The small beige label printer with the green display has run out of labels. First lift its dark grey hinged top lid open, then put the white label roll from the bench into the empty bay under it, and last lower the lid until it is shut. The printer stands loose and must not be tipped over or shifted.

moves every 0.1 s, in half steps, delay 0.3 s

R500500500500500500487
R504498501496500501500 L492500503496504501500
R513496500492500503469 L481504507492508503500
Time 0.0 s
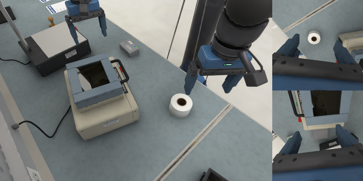C554 R454598380499600495412497453094e498566444 L543596318499600499400499496094e586563380

R523496500486498507500 L461508516484516503500
R536494500476498511466 L440508523477526506500
R547490500467498514500 L422510532471534508500
R558486501460498514478 L413510535465536510500
R564484501456496513500 L409512536463538511500
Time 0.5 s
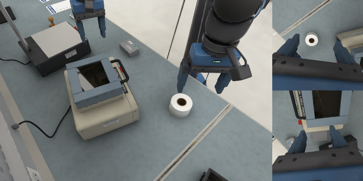C554 R458597379495599487412489453056e501571446 L536597320496599490400497506094e585566384

R566484500456496513500 L408514534463538511500
R560488496460496512500 L412518527465534510500
R552492492465494508500 L418522520469530509500
R539498490472496506500 L434524513475522507500
R525502491482496502500 L456520503482514504500
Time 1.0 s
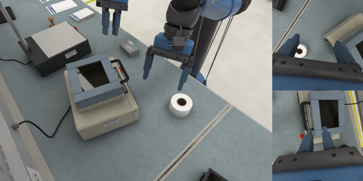C554 R472593379484587454416463459027e515588462 L515600328481592466408495538094e581575398

R513504493490498501500 L478512497491508503500
L493506498
hold
hold
hold
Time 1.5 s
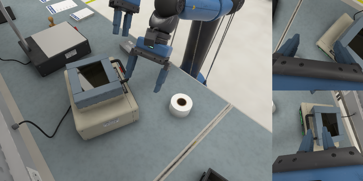C554 R482593377481573435420450467027e524595473 L499606331469582452416500555094e579578405

hold
L500500500
R500508500e500510500 L500508500e501510502
R500522500e500524500 L500522500e501524502
R500538500e500536500 L502538499e501538502
R500548500e501542504 L500548500e503544501
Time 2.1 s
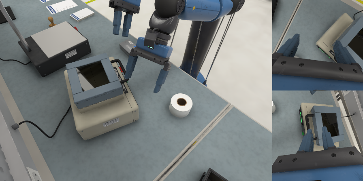C554 R482593377481573435420450467027e524595473 L499606331469582452416500555094e580578405

R500550500e502544506 L500550500e503544501
R500546500e501542504 L500546500e501542502
R500540500e500540500 L500540500e501542502
R501538502e500540500 L500538500e501542502
R501538502e500540500 L500538500e501542502
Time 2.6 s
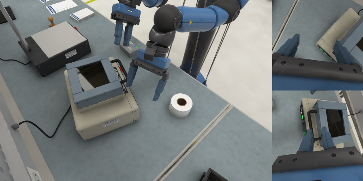C554 R482605377481574435420450467027e524605474 L499618331469582453416500555094e580588405

R500538500e500540500 L500538500e501542502
R500540500e500540500 L500540500e501542502
R500536500e499540498 L500534500e500542500
R502522499e495534493 L501522502e498536501
R502508499 L501508502
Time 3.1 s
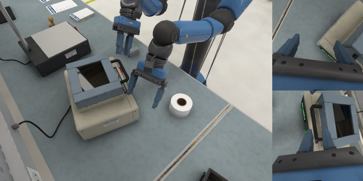C554 R482616377481574435420450467027e524616474 L499629331469582452416500555094e580599405

L500500500
L500498500498500501500
R501500502
hold
R499502498 L499504498
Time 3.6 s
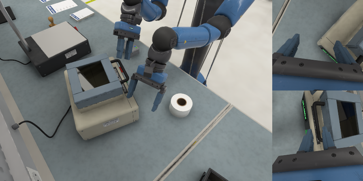C554 R482620377481573435420450467027e524623473 L499633331469582452416500555094e579606405

R497508492 L497516491
R497516486 L493524486
R496526476 L493522487
R494532470 L495518493
R493528475 L499516496
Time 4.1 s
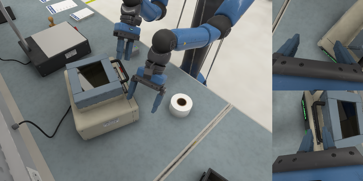C554 R481621376481574435420450467027e524623473 L499635330469582452416500555094e580606405

R495522480 L500518500
R495514487 L503526501
R494510489 L503532501
R495506493
hold
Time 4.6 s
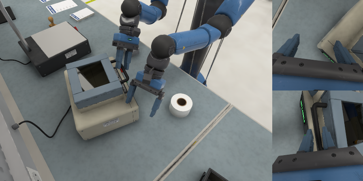C554 R480628370481574435420450467027e523622471 L498638328467581452417499555094e579605404

R497504497500500500473
hold
hold
hold
hold
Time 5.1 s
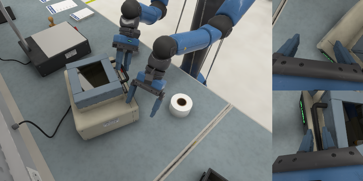C554 R480629369481573435420449467027e523622471 L498638328465580452416497555094e580606404

hold
R499504498
R499496498
R497484497
R494464496
R487440492498502501500
R476406487496502506500 L503530501
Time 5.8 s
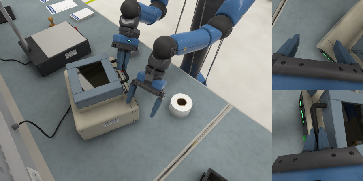C554 R479629369481573435421449466012e523622471 L498638328465580452416497555094e580606404

R466412482 L503528501
R453408476496502508500 L500514500
R442412474 L503500501
R432420469496502508500 L508488506
R422428466495502510500 L517476513
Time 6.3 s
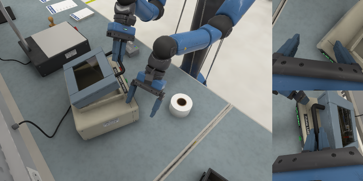C554 R476613368481574435420450466012e517616462 L498638328465580452417497555094e580606404

R416438462 L530462524
R409446460496502508500 L540456530
R407458459496500508500 L547468532501498497500
R407468459497500510500 L551488531502496499500
R415480462 L562506538500496500500
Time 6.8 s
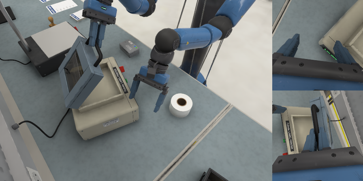C554 R459591361478572434422446467012e504602449 L502633332468582452416500555094e582608406

R429490468498500507500 L575520544500494500500
R450496477496500508500 L582526547500494500500
R469500485 L582528547502494499500
R484502491 L583528549502494499500
L583526549499492498500
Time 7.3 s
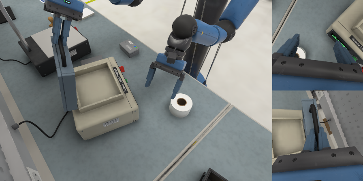C554 R436582351476570433423444468012e491586442 L519630342470582451415500552094e593618415

L577526545499492498500
L567526540500494500500
L547532524500496500500
L527538510502496499500
L510538499502496499500
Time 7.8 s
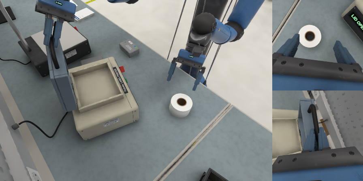C554 R433582350475569433424443469012e490584441 L541637355473582449412500547094e612627429

L502532493
L498518494
hold
hold
L499502498
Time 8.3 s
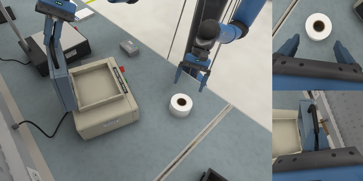C554 R433582350475569433424442469012e490584441 L548646358475582449410500544094e620628435

L495512491
L491526482
L484542465
L477552453
L478546455
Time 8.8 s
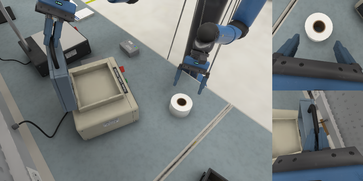C554 R433582350475569433424442469012e490584441 L548648357475582449410500544094e620628435

L483532464
L489520474
L493512486
L495506493
hold
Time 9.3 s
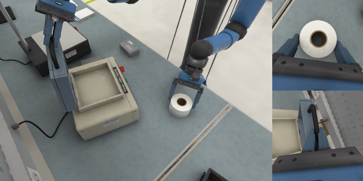C554 R433582350475569433424442469012e490584441 L543659346475582449410500544094e615627430

hold
L500500500500500500460
L500500500500500500460
L500500500500500500460
hold
L500502500500500500490
L500500500500500500490
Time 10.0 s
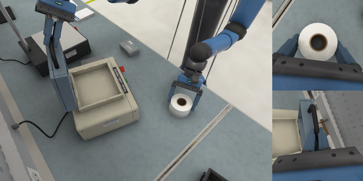C554 R433582350475569433424442469012e490584441 L542660345475582449410500544094e614627429

L499500498500500500490
L499492498
L497480499
L494462500
L487452500500502500500
L484456502500504500500
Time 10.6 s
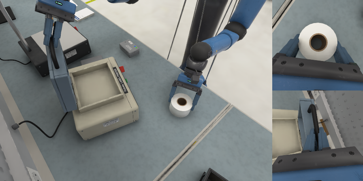C554 R432582350475569433424442469012e490584441 L542659345475582449410500544087e614627429

L482468502500504500500
L487482500
hold
hold
hold
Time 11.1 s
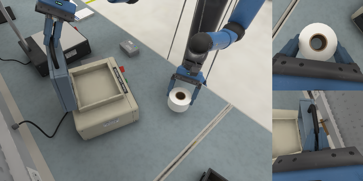C554 R432582350475569433424442469012e490584441 L538649346473582449411500546087e611626426

hold
L487488500500502500500
L473472503499506498500
L455452505499508498500
L441436506500510500500
L426428507500512500500
L420430507500512500500
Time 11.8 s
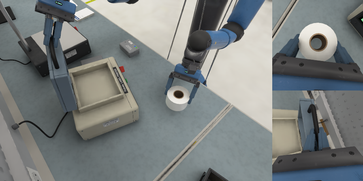C554 R432582350475569433424442469012e490584441 L536646346473582450412500548087e608625424

L414436509501514502500
L408444511501514502500
L402454511500512500500
L398462511500512500500
L398472511500514500500
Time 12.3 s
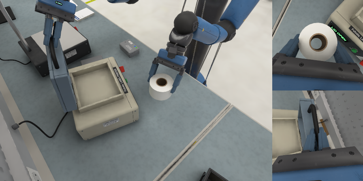C554 R432582350475569433424442469012e490584441 L516629348468582453418500557087e592618416

L396482511501514502500
L393492510499514503500
L391498511499512503500
L391500511499512503500
L396502511499512503500
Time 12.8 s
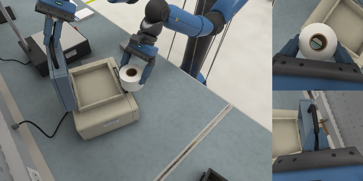C554 R432582350475569433424442469012e490584441 L491620351463583457425500566087e573604411

L412514508501508502500
L428526506500504500500
L455536503
L475540502
L492538501
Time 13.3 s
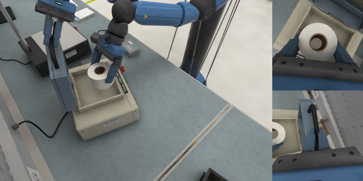C554 R432582349475569433424442469012e490584441 L462620355458582461432500574087e557584410

L499528498501500502500
L501520497
L501514497500500500510
L500508500
hold
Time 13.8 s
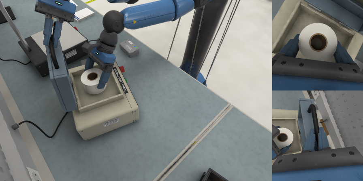C554 R432582349475569433424442469012e490584441 L453631356457582462433500575087e551574409

hold
hold
hold
hold
L505494502
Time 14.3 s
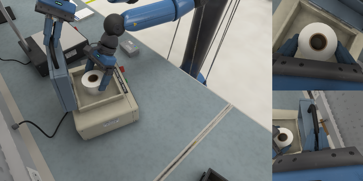C554 R432582349475569433424442469012e490584441 L453632356457582462433500575094e551573409

L512484511
L523472522
R502504499 L533460529
R512504504 L544454529
R529506511 L551452524
R556512521501498497500 L561464504500496500500
